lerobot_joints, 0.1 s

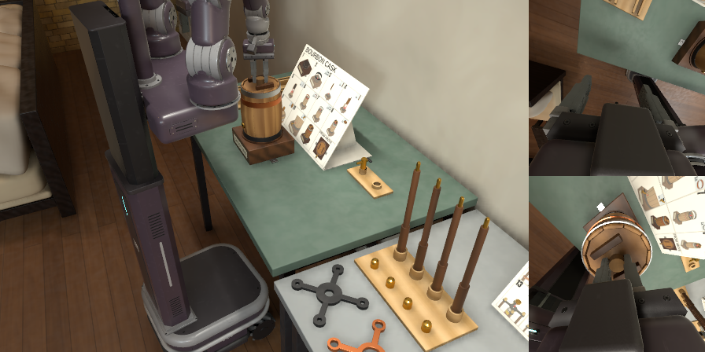R joints -40 12 33 106 0 28 -17, 317 24 1049, 1 0 -100, 84 -54 0, 26. L joints 49 2 24 121 0 33 -49, 246 400 1106, -1 -1 -100, 0 -100 1, 88. Torso joints 829. Base. Camera -362 -1166 1684, 39 69 -60, 85 -52 -4
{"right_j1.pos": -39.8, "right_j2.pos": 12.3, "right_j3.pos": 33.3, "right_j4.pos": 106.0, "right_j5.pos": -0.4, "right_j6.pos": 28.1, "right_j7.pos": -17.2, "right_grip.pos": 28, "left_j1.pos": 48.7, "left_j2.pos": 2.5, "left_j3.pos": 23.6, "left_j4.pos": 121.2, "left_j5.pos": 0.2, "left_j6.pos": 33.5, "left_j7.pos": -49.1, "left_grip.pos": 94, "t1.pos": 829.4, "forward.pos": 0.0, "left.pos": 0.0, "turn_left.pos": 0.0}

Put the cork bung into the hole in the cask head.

{"right_j1.pos": -39.8, "right_j2.pos": 12.9, "right_j3.pos": 33.8, "right_j4.pos": 105.7, "right_j5.pos": -0.4, "right_j6.pos": 27.1, "right_j7.pos": -17.2, "right_grip.pos": 0, "left_j1.pos": 48.7, "left_j2.pos": 2.5, "left_j3.pos": 23.6, "left_j4.pos": 121.2, "left_j5.pos": 0.2, "left_j6.pos": 33.5, "left_j7.pos": -49.0, "left_grip.pos": 94, "t1.pos": 829.4, "forward.pos": 0.0, "left.pos": 0.0, "turn_left.pos": 0.0}
